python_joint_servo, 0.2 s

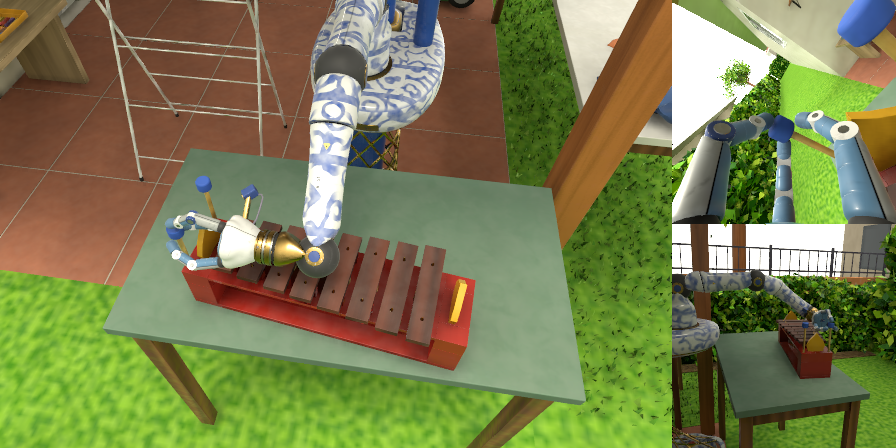R joints 0 79 2 47 -90 93 -55, 670 -248 235, -4 -100 0, -1 0 -100, 29, tips 0 -22 147, 20 11 147, -20 11 147. Torso joints 587. Base. Camera 1114 102 901, -60 -9 -79, -16 99 0
arm.servo_j([0.007, 1.376, 0.029, 0.822, -1.566, 1.621, -0.954])
arm.gripper.move(0.029)
arm.move_thumb(0.000, -0.022, 0.147)
arm.move_index(0.020, 0.011, 0.147)
arm.move_middle(-0.020, 0.011, 0.147)
torso.move(0.587)
base.move(0.000, 0.000, 0.000)

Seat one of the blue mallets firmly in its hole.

arm.servo_j([0.007, 1.377, 0.029, 0.821, -1.566, 1.621, -0.955])
arm.gripper.move(0.010)
arm.move_thumb(0.000, -0.019, 0.147)
arm.move_index(0.015, 0.009, 0.147)
arm.move_middle(-0.016, 0.009, 0.146)
